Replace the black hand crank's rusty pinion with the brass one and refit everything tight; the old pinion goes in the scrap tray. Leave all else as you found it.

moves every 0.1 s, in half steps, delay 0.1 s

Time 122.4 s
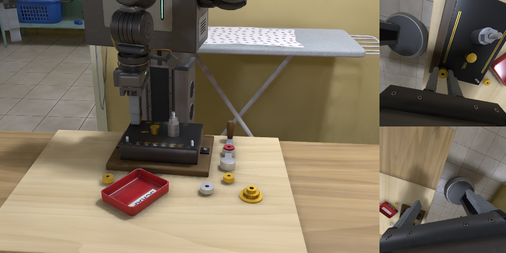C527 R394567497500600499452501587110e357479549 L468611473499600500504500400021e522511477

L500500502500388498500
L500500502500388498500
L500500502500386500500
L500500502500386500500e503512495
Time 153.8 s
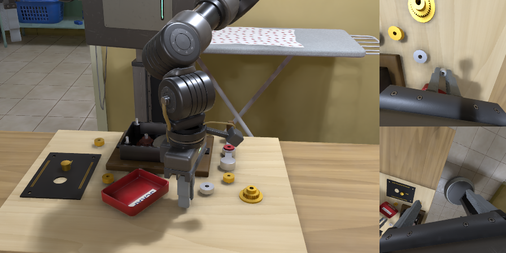C527 R394567497500600499452501587110e357479549 L498625412500600500472500404016e519537470

hold
L500502500500500500511
hold
hold
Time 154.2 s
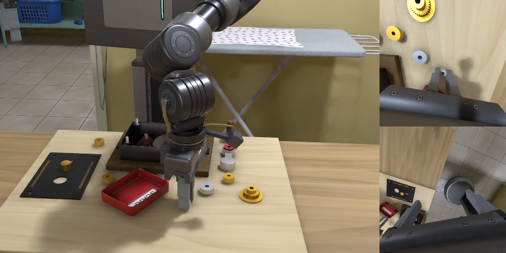C527 R394567497500600499452501587110e357479549 L497625413500600500472500404021e520538470

hold
hold
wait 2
L498488500
L498474500
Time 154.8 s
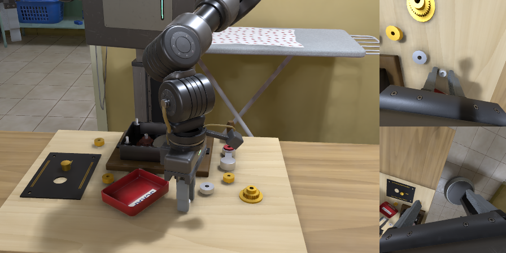C527 R394567497500600499452501587110e357479549 L497625413500600500472500404027e520538470

L499450504
L500430510
L496416528500498500500
L493416550500496500508
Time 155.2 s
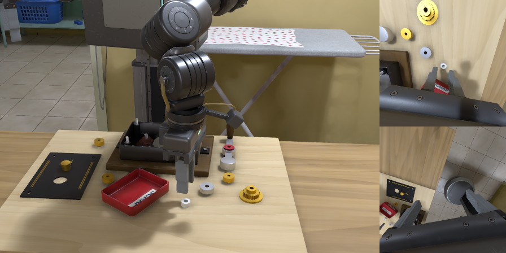C527 R394567497500600499452501587110e357479549 L497613414500600500472500404027e521531471

L492428568500494500500
L490438580502492500500
L487450589502492500500
L486460595502490500500e552452524
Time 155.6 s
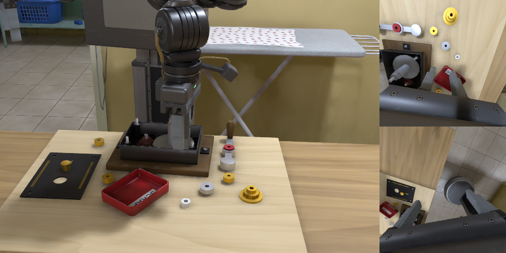C527 R394567497500600499452501587110e357479549 L495598429500600500477500403035e532517475

L485472599502490500500e544458525
L485482601502490500500
L486496593502490500500
L488508579502492500500e519490508
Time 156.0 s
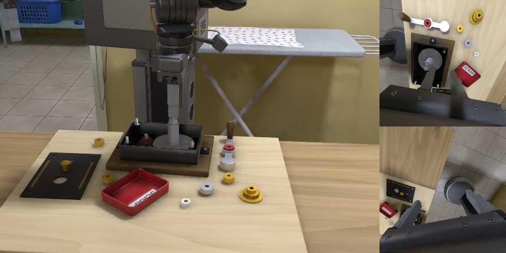C527 R394567497501600499452501587110e357480549 L491593450500600499484499401035e543508479

L492518552502494500500e505492505
L496522528502496500500e498496501
L498514510
hold
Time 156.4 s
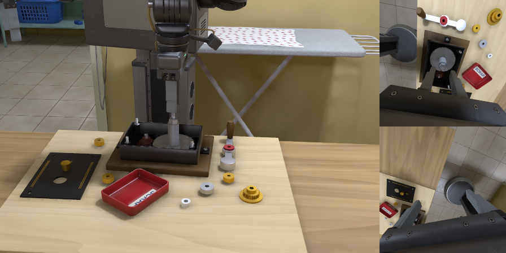C527 R394567497500600499452501587110e357480549 L490596459500600500487500401035e545507481

hold
hold
L498514500
L498528500
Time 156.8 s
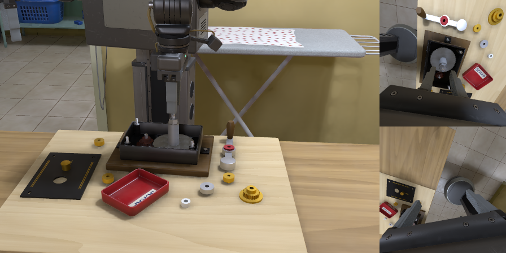C527 R394567497500600499451501587110e357480549 L490597459499600500488500401035e545507481

L500542500
L502550500
L502546500500498500500
L500534500
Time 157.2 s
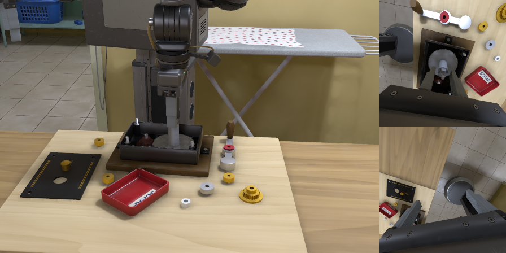C527 R394567497500600499452501587110e357480549 L490606459500600500488500401035e544512478

L500518500
hold
hold
L500500500500500500465
hold
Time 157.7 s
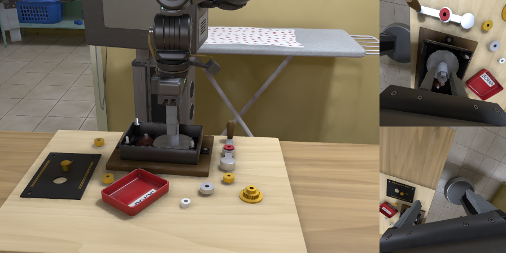C527 R394567497500600499452501587110e357480549 L490610459499600500488500401035e544515477

hold
hold
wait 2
L500486500
L500470500
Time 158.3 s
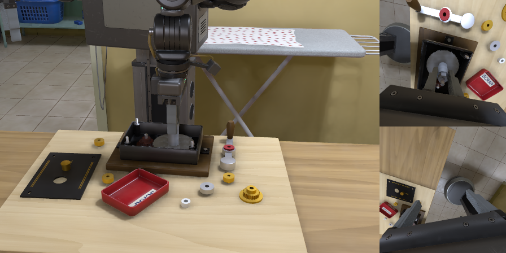C527 R394567497500600499452501587110e357480549 L490610459499600500488500401025e544515477

L500442500
L500418500
L500400500
L500396500e500434535
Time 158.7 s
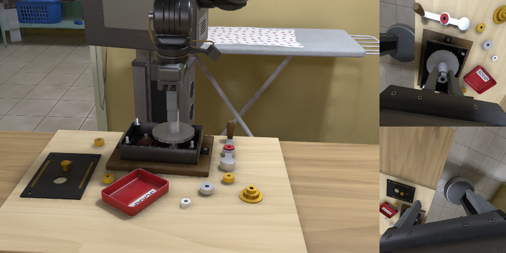C527 R394567497500600499452501587110e357480549 L490599459499600501488501401025e545509479

L500406500
L505426503e499448533
L529460509e519462531
L557486511e547482527
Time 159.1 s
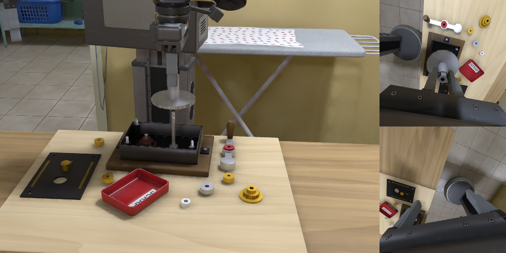C527 R394567497500600499452501587110e357479548 L490582459499600501489501401025e545497486

L583508515e573504521
L598520521e587516522
L602528522e593524526
L600532521e588530527
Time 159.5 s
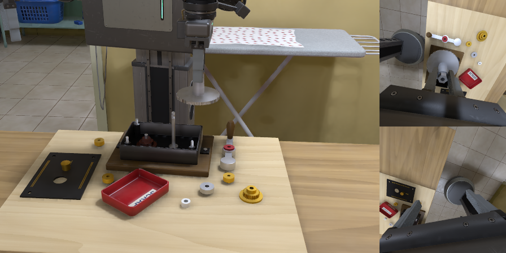C527 R394567497501600499452501587110e357479549 L506581462499600500489500401025e560497492

L595536522e584534528
L592540521e580538529
L590546519
L582552517
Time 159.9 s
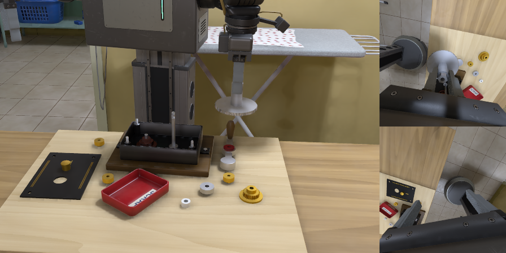C527 R394567497501600499452501587110e357480549 L525589466499600500488500401025e579504498

L558558514
L533562508
L512566503
L501568502
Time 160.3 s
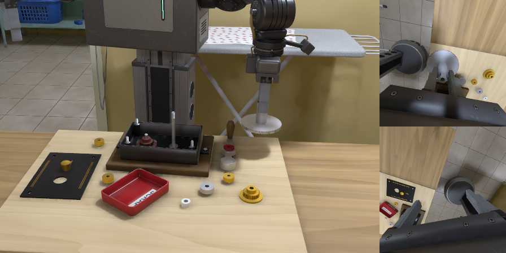C527 R394567497500600499452501587110e357480549 L541603469499600500488500401025e590515501

L498552501
L500530502e502526490
L500514502
L500504502
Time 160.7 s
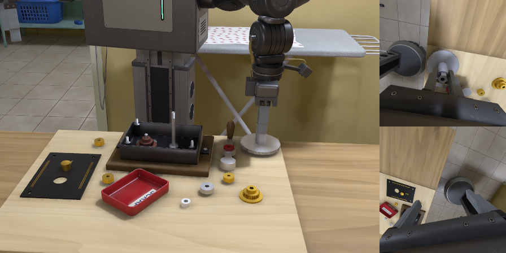C527 R394567497500600499452501587110e357479549 L541615469500600501488500401025e590522498

L498498500
L498500500500500500510
hold
hold
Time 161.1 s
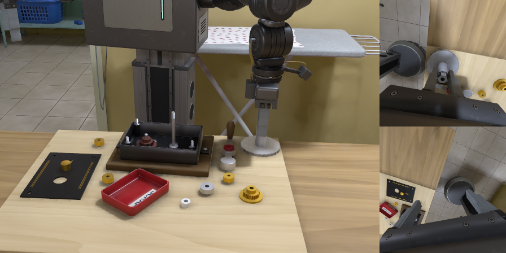C527 R394567497500600499451501587110e357479549 L541616470500600500489500401029e590523497

hold
hold
hold
L500488500
L500470500
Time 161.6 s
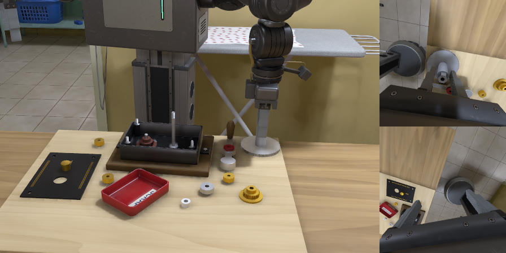C527 R394567497500600499452501587110e357479549 L541616470500600500489500401035e590523497

L500444502
L500424502
L498422501
L490434500
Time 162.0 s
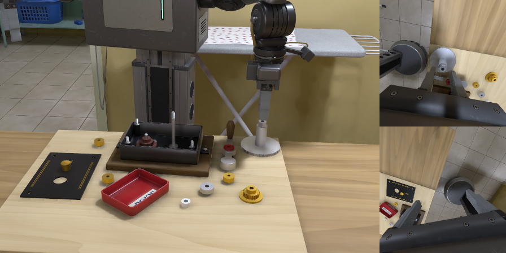C527 R394567497500600499452501587110e357479549 L541603470499600500489500401035e591518500

L464452496e469458493
L436466491500500498506
L412476488
L394482486
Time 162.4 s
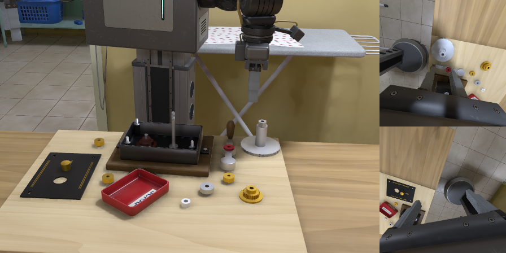C527 R394567497500600499452501587110e357479548 L532593468500600500489500401035e585510499

L390488487
L390492487e405478459
L390498487e404484463
L390504487e401492465
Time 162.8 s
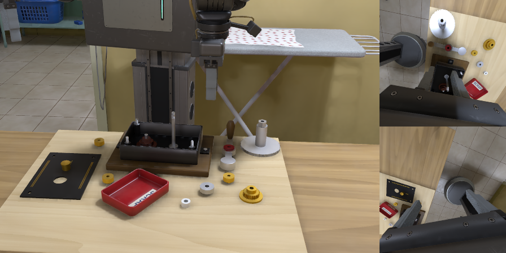C527 R394567497500600499452501587110e357480549 L508591465501600500489500401041e565504489

L393512485e403500467
L393522485e402510469
L402536487e408522470
L414552490e416534472
